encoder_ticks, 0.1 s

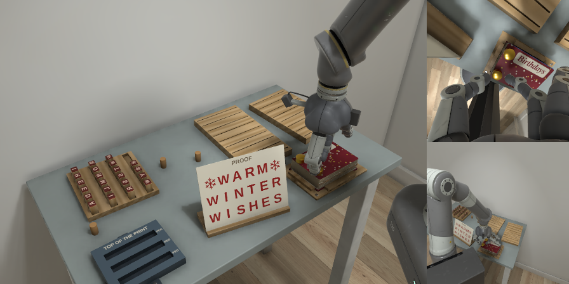R joints 13 10 -46 139 2 40 39, 245 -284 82, 0 0 -100, -47 -88 0, 30, tips 0 -28 175, 30 120 161, 0 26 178, -30 123 159. Torso joints 698. Base. Camera 445 464 692, 5 -80 -60, -100 -4 -2
2193,2160,1523,3632,2075,2501,2491,30,0,-28,175,30,120,161,0,26,178,-30,123,159,698,0,0,2048

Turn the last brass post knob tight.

2246,2152,1578,3632,2057,2499,2223,30,0,-28,175,30,126,156,0,26,178,-30,125,157,698,0,0,2048
